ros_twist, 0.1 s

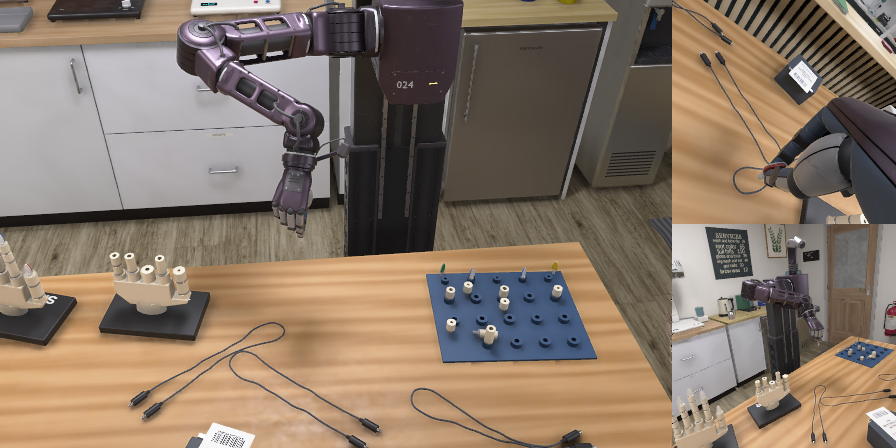R 447 -280 1076, 0 0 -100, 95 -31 0, 0, tips 13 34 105, 14 46 106, 5 37 56, -9 35 49, -18 35 45. Base. Camera 1409 -302 1877, -77 7 -63, 9 100 0

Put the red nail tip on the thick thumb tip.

twist: {linear: {x: 0.042, y: -0.221, z: -0.014}, angular: {x: 0.00, y: 0.00, z: 0.00}}
gripper: {position: 0.000}
thumb: {thumb_x: 0.000, thumb_y: 0.000, thumb_z: 0.000}
index: {index_x: 0.000, index_y: 0.000, index_z: 0.000}
middle: {middle_x: 0.000, middle_y: 0.000, middle_z: 0.000}
ring: {ring_x: 0.000, ring_y: 0.000, ring_z: 0.000}
little: {little_x: 0.000, little_y: 0.000, little_z: 0.000}
cmd_vel: {linear: {x: 0.000, y: 0.000}, angular: {z: 0.00}}
